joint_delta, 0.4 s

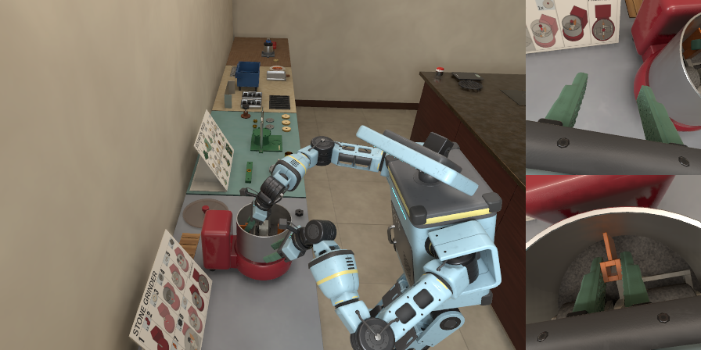R joints 107 22 -96 77 -109 70 61, 642 -108 178, 44 2 -90, 0 -100 -2, 17. L joints 81 37 -52 116 -131 85 40, 553 130 284, 66 -28 -70, -39 -92 0, 54. Torso joints 483. Base. Camera 586 1051 1197, 0 -83 -56, -100 -2 2

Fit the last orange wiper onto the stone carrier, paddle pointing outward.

R499500500500499499501513 B500500500
